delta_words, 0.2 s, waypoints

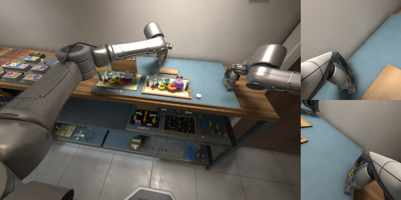R 387 413 484, 0 100 0, 16 0 99, 4, tips 17 37 122, 18 66 123, 7 47 73, -11 44 65. L 73 413 692, 0 100 0, -42 0 -91, 4, tips 17 -37 121, 18 -66 123, 7 -47 73, -11 -43 65. Base. Camera 1297, 0 74 68, 100 0 0

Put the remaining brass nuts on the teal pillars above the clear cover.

R up 2 close 3t500507497i502492497m500500497r500501497 L up 2 near 1 close 4t500492497i501508497m500500498r500499498 B500500500
